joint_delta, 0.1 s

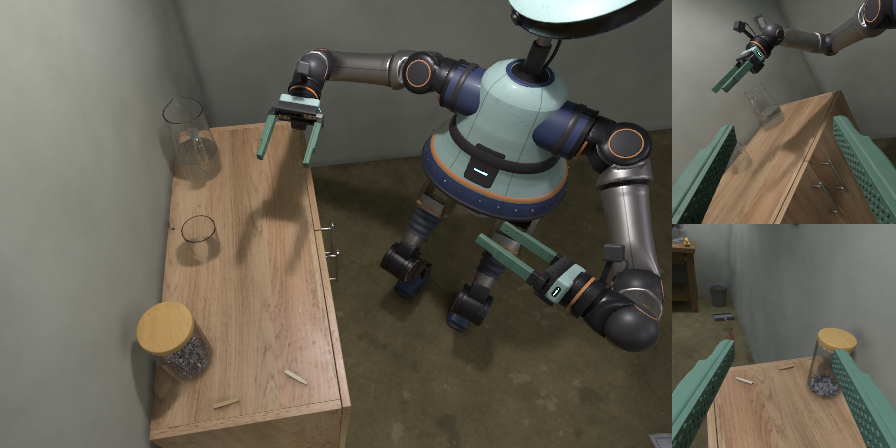R joints 26 74 1 123 -106 43 15, 515 -294 333, 90 40 -18, 41 -91 2, 80. L joints 57 33 -20 85 -48 89 -74, 438 113 326, -23 -97 -7, -88 24 -40, 80. Torso joints 265. Camera 938 129 917, -49 -34 -80, -59 81 1

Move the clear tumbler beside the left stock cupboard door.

R653403356437479544448500 L500500500501500500501500
